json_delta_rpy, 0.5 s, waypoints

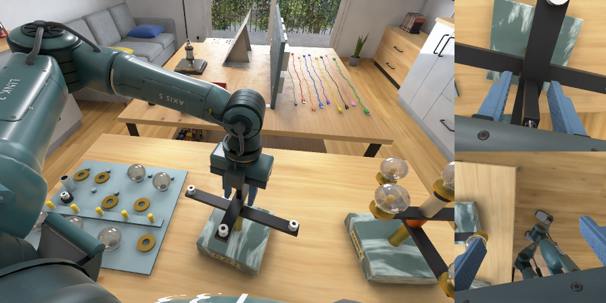R 330 -441 371, -1 -1 -100, -78 -62 1, 110. L 376 153 182, -1 0 -100, 9 -100 0, 43. Base. Head 28 42. Camera 103 39 578, 66 35 -67, 47 -88 0

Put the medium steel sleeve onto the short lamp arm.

{"right": {"position": {"x": 0.0, "y": 0.0, "z": 0.1}}, "left": {"position": {"x": 0.0, "y": 0.1, "z": 26.4}, "rotation": {"roll": 0.0, "pitch": 0.1, "yaw": 0.0}, "grip": 0.40}, "base": {"forward": 0.1, "left": -0.1, "turn_left": 0.0}}
